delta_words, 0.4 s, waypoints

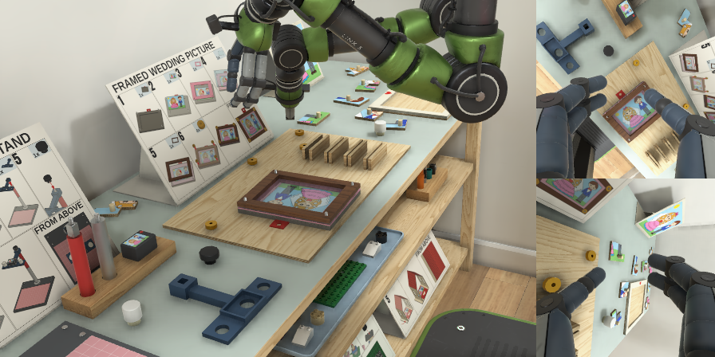R 13 535 1555, 1 45 89, 6 -89 45, 47, tips 0 -32 146, 12 33 147, -12 33 146. L -81 366 1103, -34 94 5, -32 -17 93, 42, tips 0 30 146, 12 -29 147, -12 -29 147. Base. Camera 684, -3 44 90, 100 8 0

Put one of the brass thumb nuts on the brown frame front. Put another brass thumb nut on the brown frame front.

R right 21 down 10 away 4 tipnear 13 cw 2 tipleft 4 close 9t500505500i500495500m500496501 L left 4 down 21 away 28 cw 4 tipright 3 close 9t500494499i500505499m500505499 B500500500
